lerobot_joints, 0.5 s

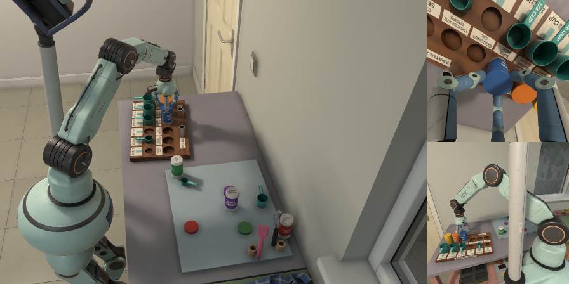R joints -52 43 80 -5 54 -31, 363 466 116, 0 0 -100, 8 100 0, 46, tips 0 -32 145, 27 16 145, -27 16 145. Torso joints 308. Base. Camera 223 -1117 1344, 17 72 -67, 98 -19 4
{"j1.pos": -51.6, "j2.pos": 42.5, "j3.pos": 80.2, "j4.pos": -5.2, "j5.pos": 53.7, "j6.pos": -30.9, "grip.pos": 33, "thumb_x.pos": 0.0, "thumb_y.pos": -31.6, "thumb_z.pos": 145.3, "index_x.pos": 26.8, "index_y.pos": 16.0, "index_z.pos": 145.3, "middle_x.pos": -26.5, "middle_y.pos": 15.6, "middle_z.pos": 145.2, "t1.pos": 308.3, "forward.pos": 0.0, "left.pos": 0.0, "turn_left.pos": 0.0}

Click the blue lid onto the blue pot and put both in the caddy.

{"j1.pos": -51.5, "j2.pos": 43.5, "j3.pos": 80.5, "j4.pos": -5.3, "j5.pos": 52.5, "j6.pos": -30.8, "grip.pos": 29, "thumb_x.pos": 0.0, "thumb_y.pos": -32.2, "thumb_z.pos": 145.2, "index_x.pos": 27.2, "index_y.pos": 16.5, "index_z.pos": 145.2, "middle_x.pos": -27.2, "middle_y.pos": 16.1, "middle_z.pos": 145.3, "t1.pos": 308.2, "forward.pos": 0.2, "left.pos": -0.2, "turn_left.pos": 0.0}
